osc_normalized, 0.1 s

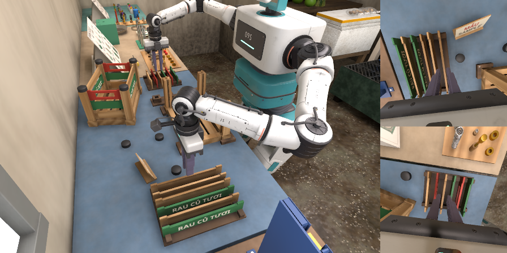R 424 -454 90, 0 0 -100, -100 -2 0, 20. L 489 306 89, 0 0 -100, 3 -100 0, 20. Base. Camera 632 771 667, -24 -73 -64, -95 31 -1

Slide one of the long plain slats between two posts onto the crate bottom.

[0.000, 0.000, 0.000, 0.000, 0.000, 0.000, 0.68, 0.006, -0.002, -0.023, 0.000, 0.000, 0.000, 0.69, 0.000, 0.000, 0.000]
